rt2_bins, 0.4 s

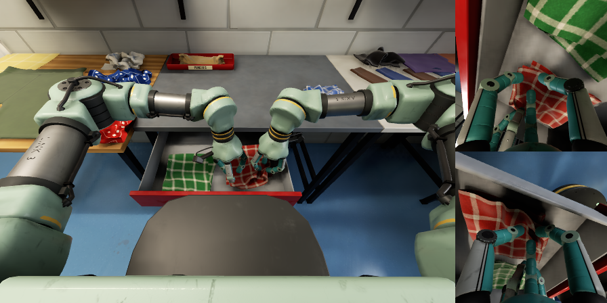R 420 -125 714, -4 10 -99, -98 17 6, 21, tips 0 -21 145, 15 8 144, -15 9 144. L 393 -15 718, -19 -17 -97, 49 84 -24, 29, tips 0 22 147, 20 -12 147, -20 -11 147. Base. Head 0 52. Camera 101 -1 1202, 62 0 -79, 0 -100 0

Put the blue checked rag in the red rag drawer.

0 128 128 144 128 128 128 184 128 125 128 131 130 129 125 130 129 129 129 143 128 126 128 199 128 129 128 129 128 128 127 128 128 128 128 128 128 128
